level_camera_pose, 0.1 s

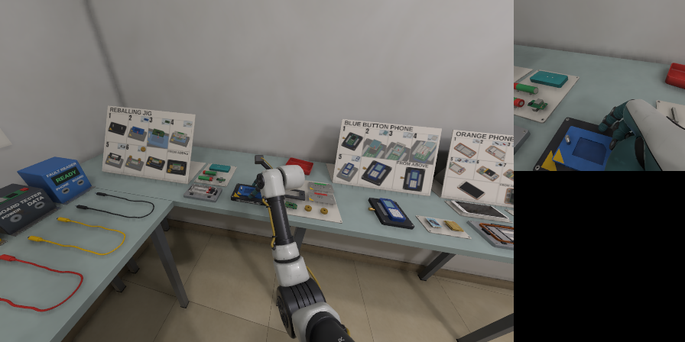R 7 432 544, -57 82 10, 17 0 98, 41, tips 15 8 124, 15 85 125, 6 43 71, -10 41 61, -22 40 55. Base. Camera 461, 3 53 85, 100 -5 0
R502608386443582510517500598041t500500500i500500500m500500500r500500500l500500500 B500500500

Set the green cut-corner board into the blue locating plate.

R504603385443582510517500598042m500501503r500500502l501500504
